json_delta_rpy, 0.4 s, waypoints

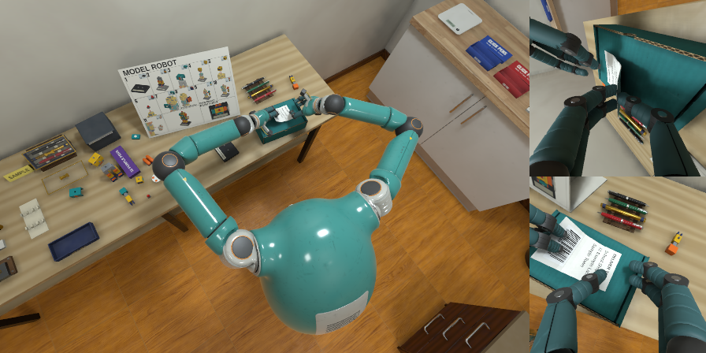R 587 -199 887, 58 26 -77, 55 -83 14, 31, tips 0 -24 146, 12 24 147, -12 23 146. L 583 -91 887, 36 -74 -58, -4 60 -80, 0, tips 0 7 145, 12 -7 147, -12 -5 146. Base. Camera 20 240 1877, 30 -19 -94, -36 -93 7

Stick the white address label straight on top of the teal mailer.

{"right": {"position": {"x": 1.1, "y": 4.3, "z": -26.2}, "rotation": {"roll": 0.0, "pitch": -0.5, "yaw": 0.0}, "grip": 0.25, "thumb": {"thumb_x": 0.0, "thumb_y": 0.4, "thumb_z": 0.1}, "index": {"index_x": 0.0, "index_y": -0.4, "index_z": -0.6}, "middle": {"middle_x": 0.0, "middle_y": -0.1, "middle_z": 0.1}}, "left": {"position": {"x": -0.1, "y": 8.0, "z": -15.8}, "rotation": {"roll": -2.3, "pitch": -0.2, "yaw": 0.0}, "thumb": {"thumb_x": 0.0, "thumb_y": -7.5, "thumb_z": -2.8}, "index": {"index_x": 0.0, "index_y": 5.6, "index_z": -2.1}, "middle": {"middle_x": 0.0, "middle_y": 6.5, "middle_z": -2.7}}, "base": {"forward": 0.0, "left": -0.1, "turn_left": 0.0}}
